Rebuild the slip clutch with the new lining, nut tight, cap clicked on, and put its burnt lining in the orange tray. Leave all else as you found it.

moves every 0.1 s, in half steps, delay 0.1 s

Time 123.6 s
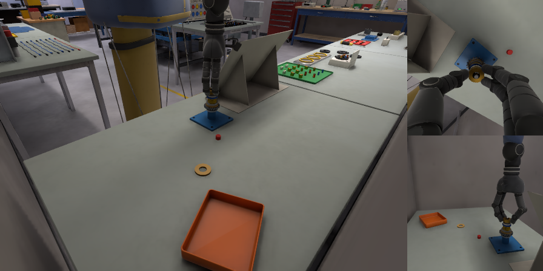C533 R511574437500600500490500400025t500476676i515523678m485524678e564434515

R496496502500402500500e502518500
R498494502500404500500
R496492502500422500500
R498494502500458500500
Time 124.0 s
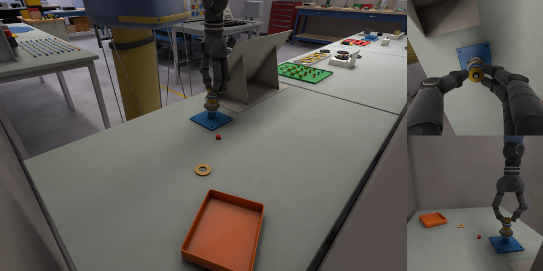C533 R511573437500600500557500418025t500476676i515523678m485524678e565437517

hold
hold
R498498504500500500500
hold
hold
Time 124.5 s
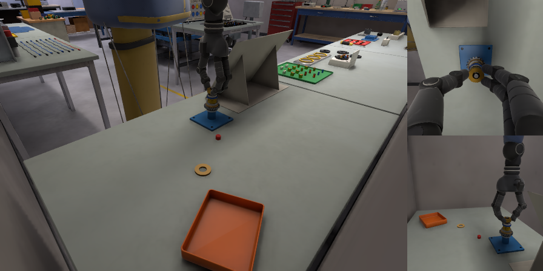C533 R510573437500600500566500425025t500476676i515523678m485524678e565438517

R500478502
R498458502e496468502
R494442501500504500500e494454501
R486442496500508500500e491458489
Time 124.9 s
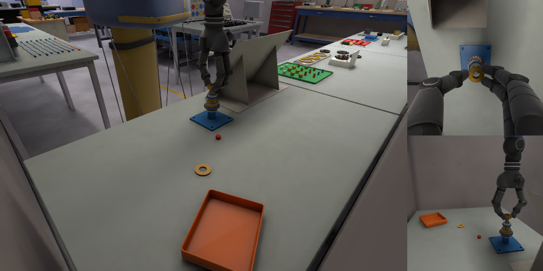C533 R510568436500600500565500424025t500476676i515523678m485524678e564435518

R470458485500518500500e492472467
R455480475500528500500e492488443
R445494470500536500500
R443498469500538500500
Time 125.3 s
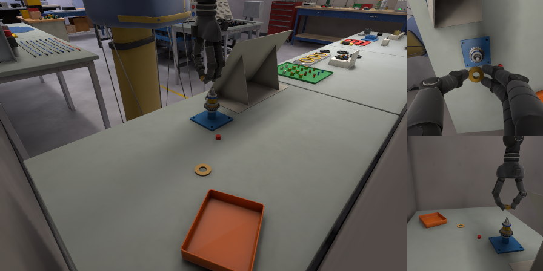C533 R503561432500600500553499415025t500476676i515523678m485524678e563428512

R443502471500536500500
R443500471500536502500
R443500471500536502500
R445504472500536500500e480506423
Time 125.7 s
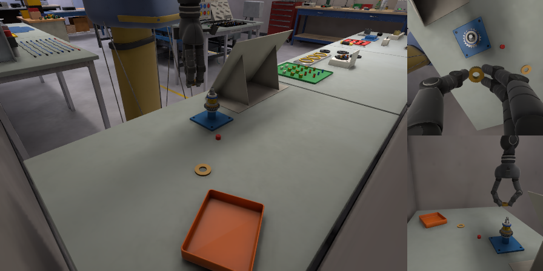C533 R492562425500600500528500404025t500476676i515523678m485524678e560428497

R447526472500534500500e481522419
R451550472498530500500e484546424
R466574482498522502500e492568445
R481592494500512502500
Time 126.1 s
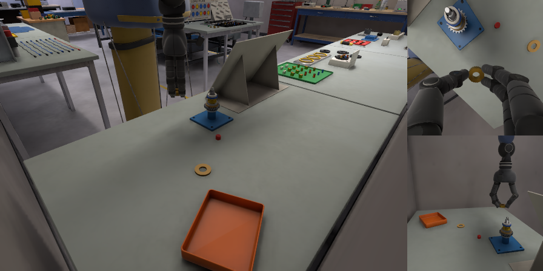C533 R481570419500600500505500400025t500476676i515523678m485524678e557433481

R494600501
R498598502498500500500
R500586504
R498570504e497560490
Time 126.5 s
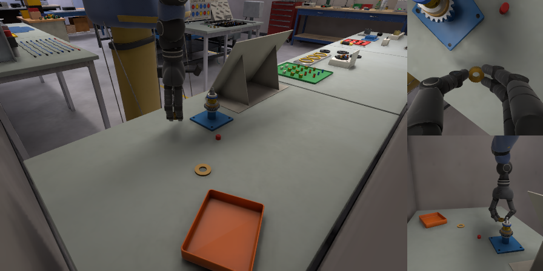C533 R480591418499600501502501400025t500476676i515523678m485524678e557451475

R500546502
R498528504
R500508502
hold
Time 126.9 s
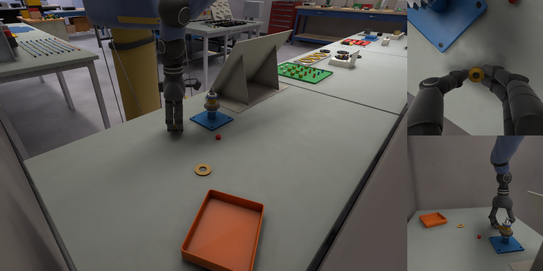C533 R479601418499600500502500400025t500476676i515523678m485524678e556460474

hold
hold
R500498502t500508497i500493497m500495498
Rt500503499i500498499m500498499
Rt500499500i500501500m500501500
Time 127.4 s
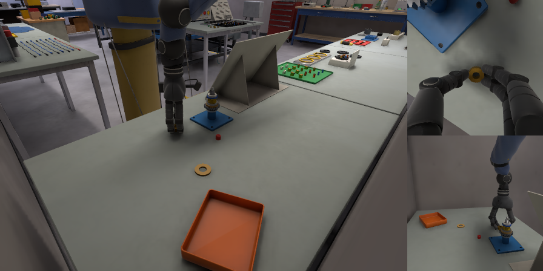C533 R480601418500600500502500400025t500476676i515523678m485524678e556461474

Rt500498500i500502500m500502500
Rt500497500i500503500m500503500
Rt500496500i500504500m500504500
Rt500488500i500513500m500512500
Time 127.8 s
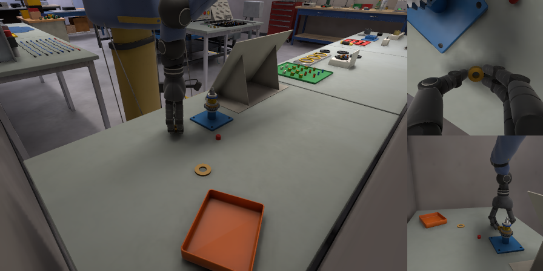C533 R480601418500600500502500400030t500473676i515525678m485526678e556461474

Rt500485500i500516500m500514500
hold
Rt500494500i500510500
Ri500504500
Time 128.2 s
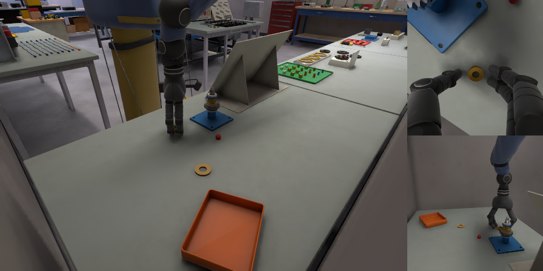C533 R480601418500600500502500400057t500459676i515539678m485539678e556461474

Ri500501500m500501500
Ri500499500
hold
R498494504
R498476504
R500452502
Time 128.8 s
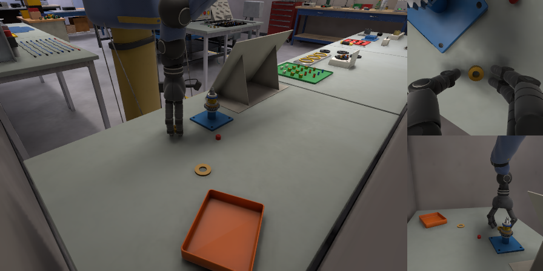C533 R480601418499600500502500400062t500457676i515542678m485541678e556460474

R500424502
R500404504e499426506
R503394506e499414512
R511394509e498410520
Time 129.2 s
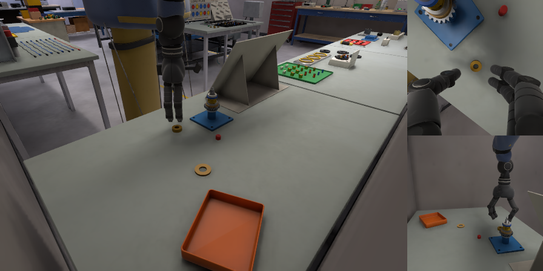C533 R480584418500600500502500400062t500457676i515542678m485541678e557449476

R522400517e504416541
R538408524
R558430537
R576450545
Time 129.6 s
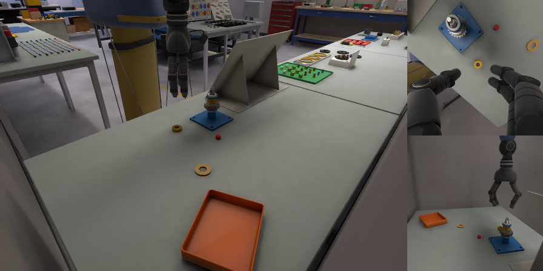C533 R486564422500600499502499400062t500457676i515542678m485541678e558431485

R585476552
R587494552
R579516547e511510580
R566538540
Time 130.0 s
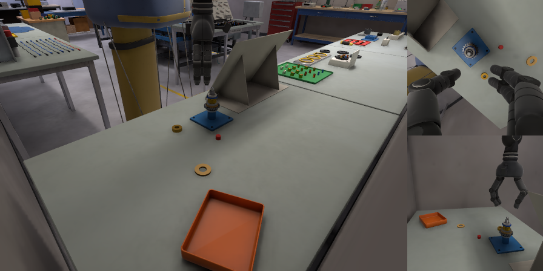C533 R504561432499600500502500400062t500457676i515542678m485541678e562426508

R538568524500500498500
R513588511
R500592502e509572475
R498584502
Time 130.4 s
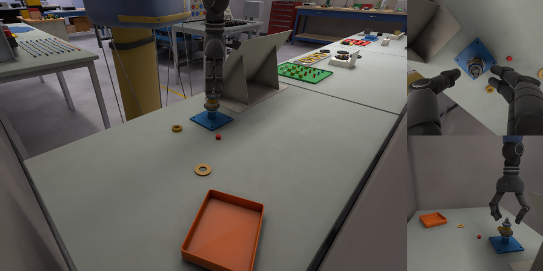C533 R511576436499600500502500400062t500457676i515542678m485541678e564436516

R498560502
R497540506
R498516504
hold
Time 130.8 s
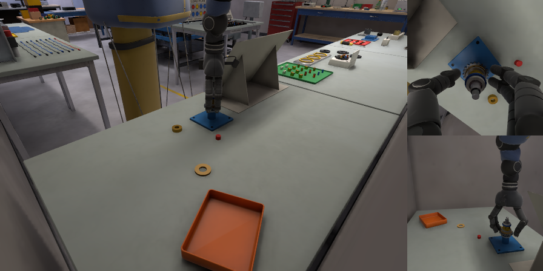C533 R511589436500600500502500400062t500457676i515542678m485541678e565446513

hold
hold
Rt500504500i500496500m500496500
Rt500505500i500495500m500495500
Rt500505500m500495500
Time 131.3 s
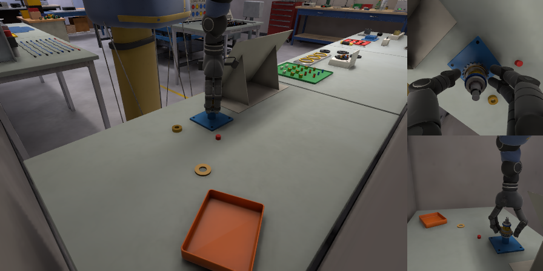C533 R511589436500600500502500400059t500459677i515540678m485540678e565447513

Rt500505500i500495500m500495500
Rt500501500i500495500m500495500
Rt500499500i500495500m500500499
Rt500503499i500499499m500498499
Rt500508498i500497499m500496499
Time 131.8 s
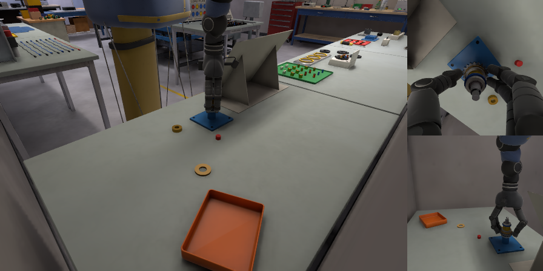C533 R511589436500600500502500400052t500461677i515535678m485536678e565447513

Rt500512498i500495499m500493499
Rt500511498i500494499
Ri500493499m500492499
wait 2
R500478502
R500454502
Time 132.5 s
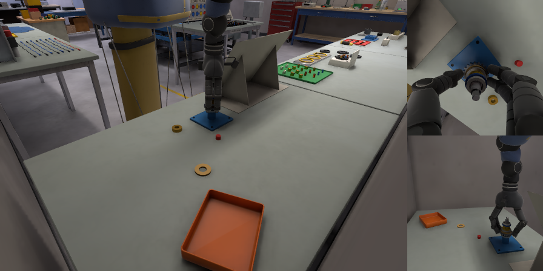C533 R511588436500600500502500400049t500464676i515536678m485536678e565447513

R500426502e495444508
R498408504e493430511
R496402502e489426507
R486408496e487434494
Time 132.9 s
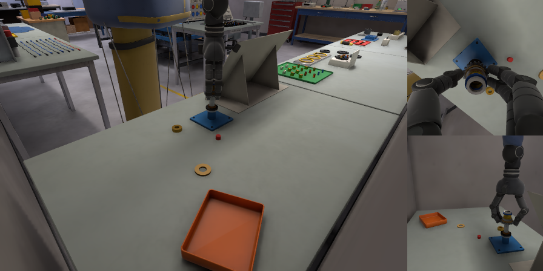C533 R511573436500600499502499400049t500463676i515536678m485536678e564437515

R458436479e488458460
R426464460e487480418
R407488447e483500385
R402502445e478514375
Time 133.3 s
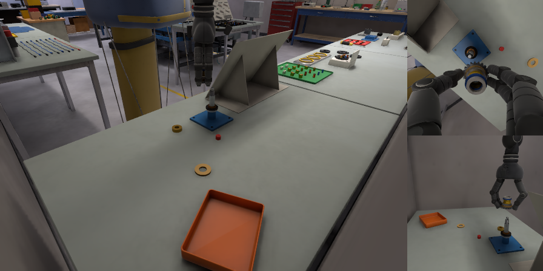C533 R500562430500600499502499400049t500463676i515536678m485536678e562426508

R403518447e476530377
R413532454e473544384
R441558473e483562418
R471574489
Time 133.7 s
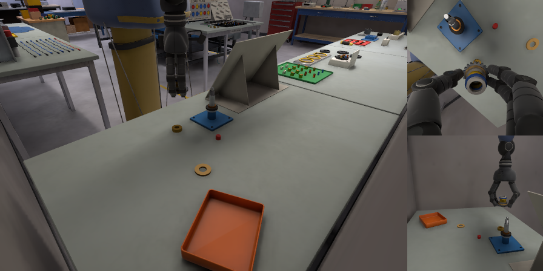C533 R481568419500600500502500400049t500464676i515536678m485536678e557431482

R492562499
R500538504
R500516504
hold
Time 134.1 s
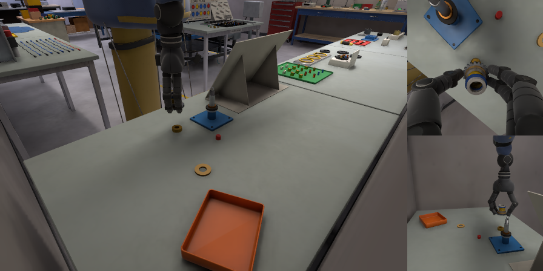C533 R480580418500600500502500400049t500463676i515536678m485536678e556443476

hold
hold
hold
hold
R502494504
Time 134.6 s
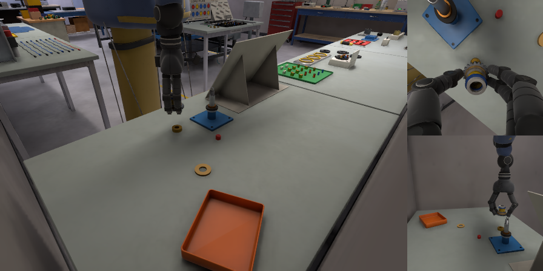C533 R479580418500600500502500400049t500463676i515536678m485536678e556444476

hold
hold
hold
R500514502
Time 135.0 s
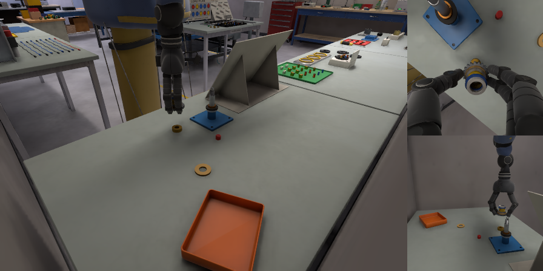C533 R480580418500600500502500400049t500463676i515536678m485536678e557444476

R500534502
R498554502e498546486
R498564502
R498560502
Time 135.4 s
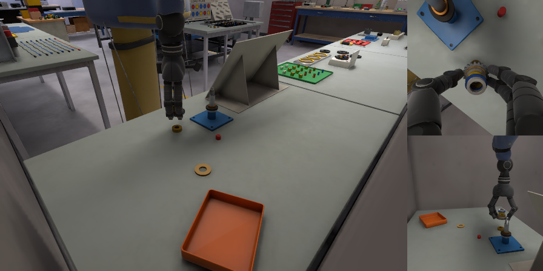C533 R480587418500600500502500400049t500463676i515536678m485536678e557449475

R498546504
R500530504
R500520504
hold
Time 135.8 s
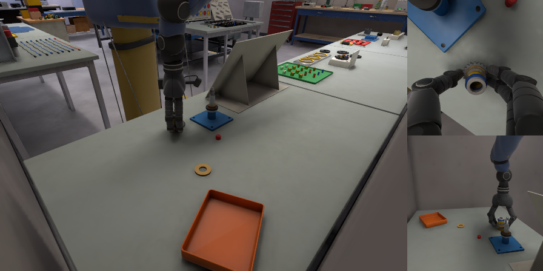C533 R480599418500600500502500400049t500463676i515536678m485536678e556459474

hold
R498496502
hold
hold
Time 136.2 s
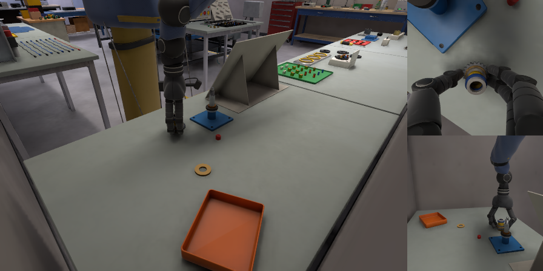C533 R480600418500600500502500400049t500463676i515536678m485536678e556460474

hold
hold
R498498502
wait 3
Rt500505499i500496499m500496499
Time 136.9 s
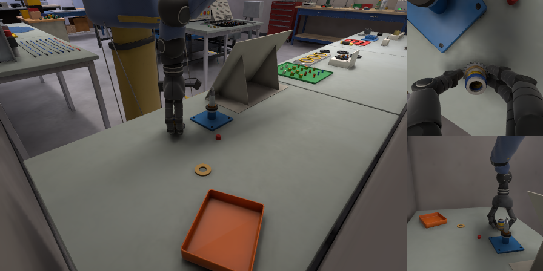C533 R480600418500600500502500400050t500463676i515536678m485536678e556460474

Rt500501500i500499500m500499500
Rt500498500i500502500m500502500
Rt500497500i500503500m500503500
Rt500496500i500504500m500504500
Rt500495500i500505500m500505500
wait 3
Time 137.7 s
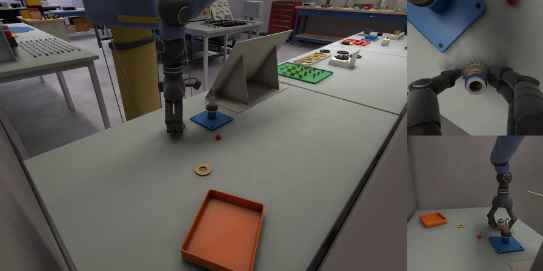C533 R480600418500600500502500400062t500457677i515542678m485542678e556460474

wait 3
R498486502
R498468502
R500458502
R500458504e498464496
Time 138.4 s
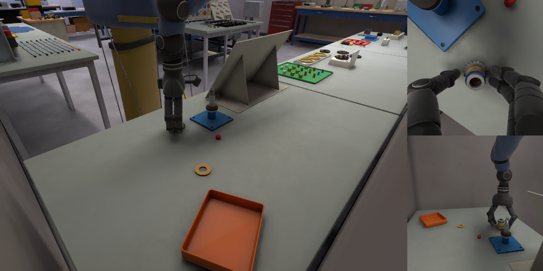C533 R479596418500600500502500400063t500456677i515542678m485542678e556458474

R500468504e499476494
Re498492496
hold
hold
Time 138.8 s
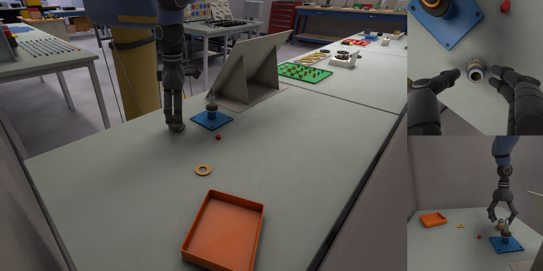C533 R480592418500600500502500400063t500456677i515542678m485542678e556453474

hold
Rt500497501i500503501m500503501
Rt500485504i500514503m500514503
Rt500472504i500528503m500528503
Rt500461500i500540500m500541500
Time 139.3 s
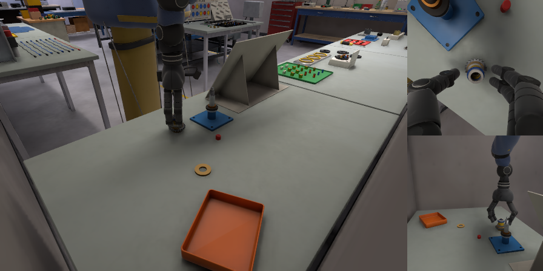C533 R480592418500600500502500400072t500452678i515546679m485546679e556453474

Rt500468497i500530498m500530498
Rt500482497i500521496m500521496
Rt500490497
Rt500494498
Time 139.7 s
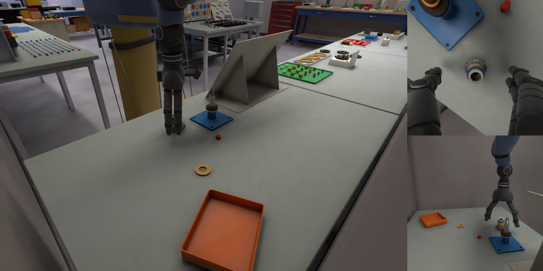C533 R480592418500600500502500400150t500412678i515585679m485585680e556453474

Rt500496499
R500486504t500508500i500491500m500492500
R500466504t500513500i500488500m500488500
R502440504i500488500m500489500
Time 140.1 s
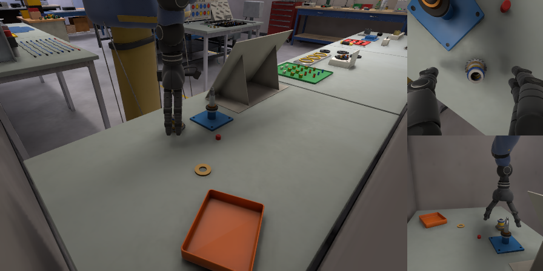C533 R480591418500600500502500400152t500409677i515588678m485588678e556452474

R503416506t500509499i500489499m500490499
R511402509t500507500i500489500m500489500e500418522
R522400517t500507500i500489500m500489500
R539412527t500506500i500488500m500488500
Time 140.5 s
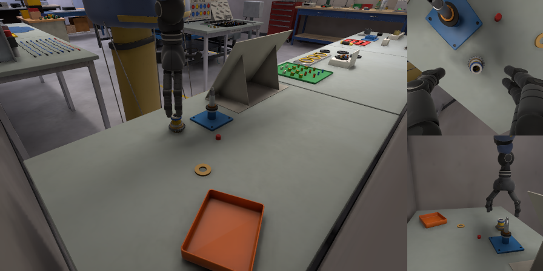C533 R481575419500600499502499400125t500424677i515571678m485572678e557439478

R558430537t500507500i500488500m500489500
R574454544t500508500i500488500m500489500
R583476550t500508500i500488500m500488500
R585496552t500509500i500488498m500488500e515492598
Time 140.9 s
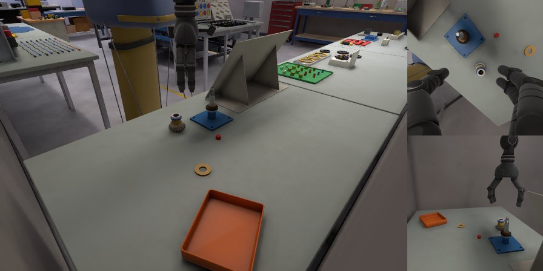C533 R492561425500600499502499400103t500432677i515557678m485559678e560426496

R583510552t500509499i500488492m500488495
R564534539t500510500i500488487m500488489
R536566524t500510500i500488485m500487483
R513590510t500510499i500496493m500493490e510572485
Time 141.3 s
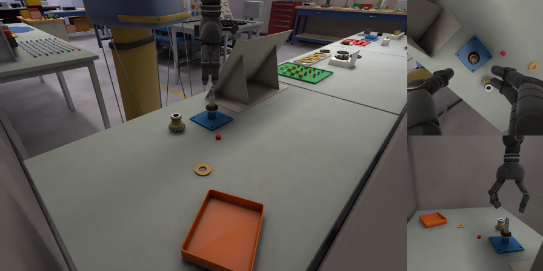C533 R509563435499600500502500400076t500443676i515541671m485542673e563427516

R502600502t500512491i500497494m500497492e509576475
R498588500t500512486m500498497
R498570504t500512485i500501500m500501500
R497550506t500506498i500498499m500497499
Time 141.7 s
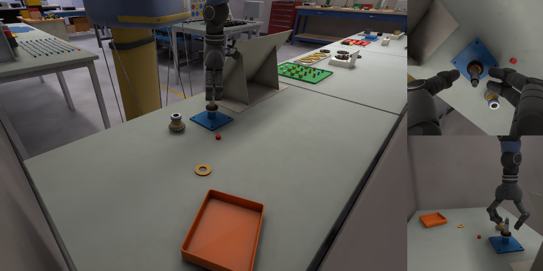C533 R511583436499600501502501400053t500458669i515534660m485534661e565442513

R498536504t500497504i500499500m500499500
R498522502t500500499i500499499m500499499
R498510502t500500496i500499499m500500499
Rt500505495i500497499m500497499
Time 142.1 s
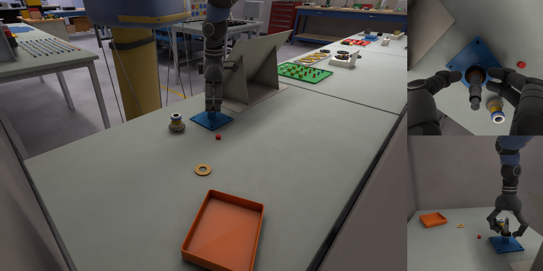C533 R511592436500600500502500400049t500462665i515533660m485533660e565450512

Rt500500498i500499500m500500499
R500496504t500501497i500501500m500501500
Ri500502501
hold
hold
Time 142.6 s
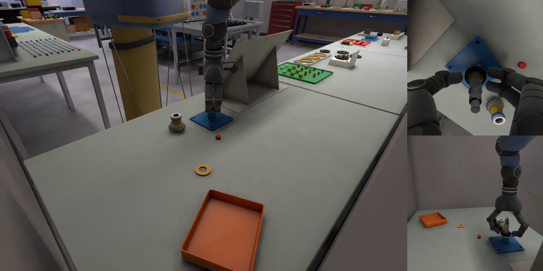C533 R511593436500600500502500400045t500465658i515533660m485533660e565451512

R500496504
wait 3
Rt500503500i500495499m500496500
hold
Rt500505500i500495500m500496500
Rt500505500i500495500m500496500
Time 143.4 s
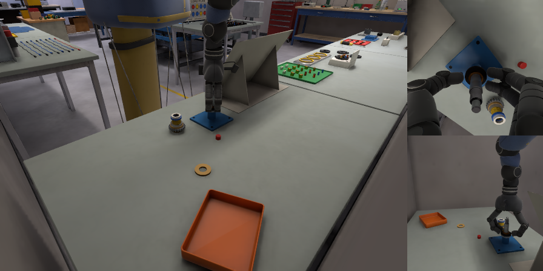C533 R511592436500600500502500400041t500467658i515530660m485531660e566450513

Rt500505500i500495500m500496500
Ri500495500m500496500
Rt500500499i500499499m500499500
Rt500502498i500498498m500498499
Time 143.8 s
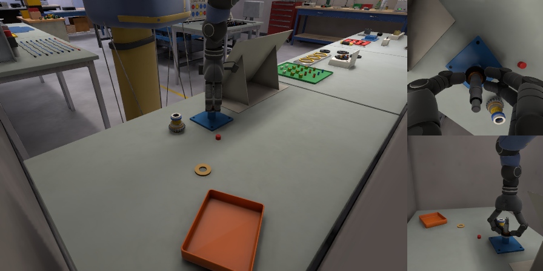C533 R511592436500600500502500400034t500470659i515527661m485528660e566450513

hold
Rt500503499i500497499m500497499
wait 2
R498488502
R498476502
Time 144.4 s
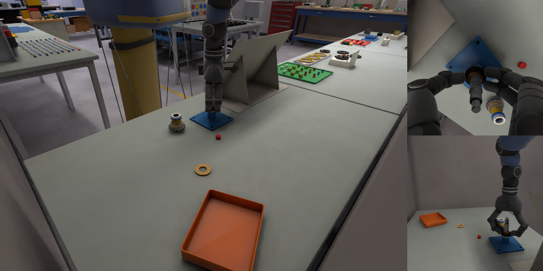C533 R511592436500600500502500400035t500470659i515527660m485528660e566450513

R500454504e498466502
R500432504e496446504
R500412502e493432507
R498402500500502500500e491428509
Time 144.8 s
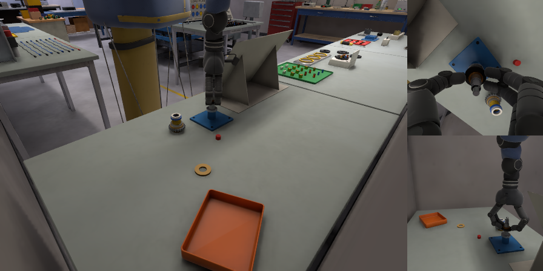C533 R511584436500600500502500400034t500470659i515527660m485528660e565443514

R500406482500506500500e490432497
R501418458502510500500e487440468
R500448424502516500500e487466434
R501476400502524500500e484484408
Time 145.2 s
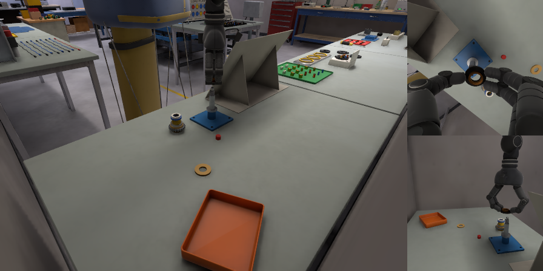C533 R511565432500600499498499400034t500470659i515527660m485528660e563428513

R500492389500526502500e483496403
R503494388500526500500
R502494392498526500500
R500494391498526500500e473508402
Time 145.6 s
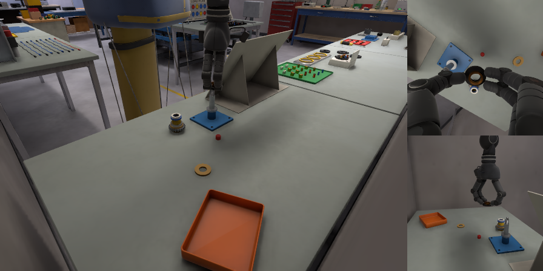C533 R512563409500600501480501402034t500470659i515527660m485528660e559426493

R500498391498526500500e469508402
R502504390498526500500e465508401
R502510390498526500500e463516403
R502510390496526500500e460516407
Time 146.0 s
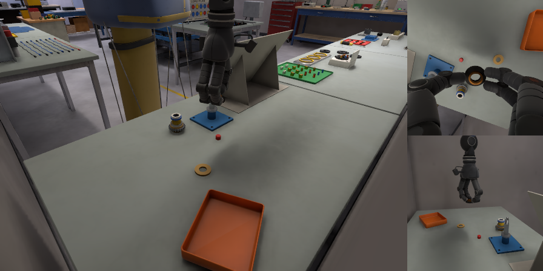C533 R512563386499600501462501408034t500470659i515527660m485528660e553426474

R500514391496526498500
R502518394496526498500
R502522394498526500500
R502526396498526500500e442532405
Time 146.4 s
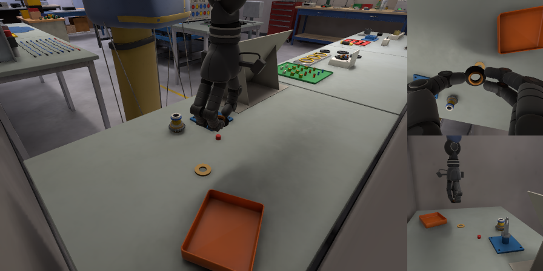C533 R513567362500600501445501417034t500470659i515527660m485528660e544429454

R502530396496524498500e436534404
R502530394496524498500e430540404
R502530396498524498500e424544405
R501532398498524500500e420548409
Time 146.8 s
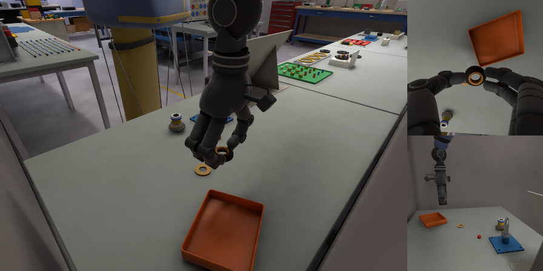C533 R514574339499600501430500428034t500470659i515527660m485528660e531435435

R502538410496522500500e419554414
R502540426496518498500
R500538460496510498500
R501528490
